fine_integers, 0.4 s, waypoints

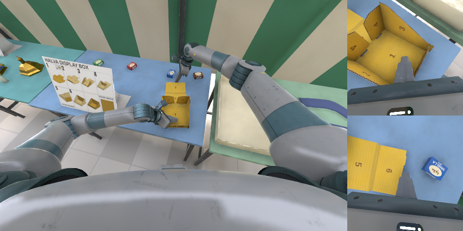R 785 -30 29, 8 30 -95, 99 3 10, 0. L 459 -15 19, 28 -57 -77, -81 -58 13, 0. Base. Head -1 59. Camera 122 0 646, 51 -1 -86, -1 -100 0
78517,-2981,2935,-20425,-21466,-4197,0,45884,-1508,1927,23587,-11442,7364,0,0,0,0,-94,10364

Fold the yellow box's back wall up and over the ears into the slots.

77330,-3215,6848,-20693,-19316,-4905,11,46016,-1350,859,23815,-11450,7207,27,-5,9,0,-100,10358
